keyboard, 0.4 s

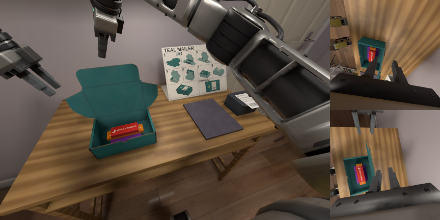R -203 104 406, -46 86 21, -29 -37 88, 20. L -368 199 334, 33 94 8, -31 3 95, 40. Base. Head -17 41. Camera 434, 0 66 75, 100 0 0

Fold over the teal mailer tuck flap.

R> a5 f33 w16 L> d16 f46 w4 x40
